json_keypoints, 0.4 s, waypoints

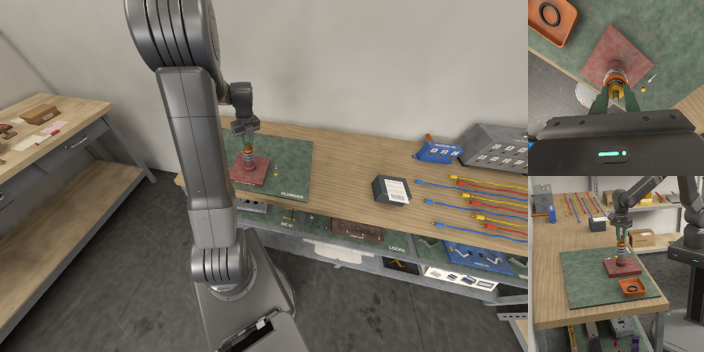R 471 -249 192, 0 0 -100, 5 -100 0, 26. Base. Camera -101 -36 708, 56 -29 -77, -46 -89 0
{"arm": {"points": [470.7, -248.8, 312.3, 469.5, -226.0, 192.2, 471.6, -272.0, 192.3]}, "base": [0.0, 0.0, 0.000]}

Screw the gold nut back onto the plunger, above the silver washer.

{"arm": {"points": [470.8, -249.1, 311.6, 469.8, -220.2, 191.5, 471.5, -278.3, 191.6]}, "base": [0.0, 0.1, 0.000]}
